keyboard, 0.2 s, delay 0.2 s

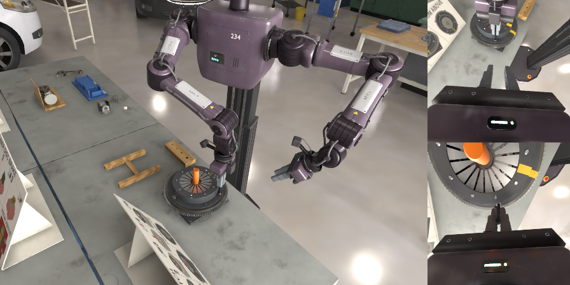R 70 817 821, -1 100 0, 52 0 85, 6. L 252 699 747, -60 74 31, 46 0 89, 24. Base. Camera 951, 3 61 79, 100 -5 0

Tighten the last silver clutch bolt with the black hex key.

R> q23 x5
